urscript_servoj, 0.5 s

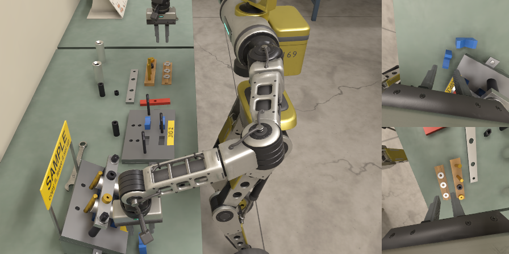R joints 76 88 -73 133 -89 93 -39, 300 -330 172, 0 -1 -100, 100 -10 0, 26. L joints 79 78 -93 77 102 -77 -94, 408 496 79, -1 -18 -98, 100 -1 -1, 40. Torso joints 436. Base. Camera 355 1099 924, -9 -76 -65, -99 12 0
servoj([1.3190, 1.5279, -1.2692, 2.3152, -1.5491, 1.6180, -0.6857]) # right
rq_move(196) # right
servoj([1.3844, 1.3581, -1.6289, 1.3418, 1.7761, -1.3429, -1.6401]) # left
rq_move(162) # left
set_torso([0.436])
set_base([0.000, 0.000, 0.0000])

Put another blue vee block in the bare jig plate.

servoj([1.3529, 1.3478, -1.6363, 1.3319, 1.7735, -1.2990, -1.6453]) # left
set_base([0.000, 0.000, 0.0001])
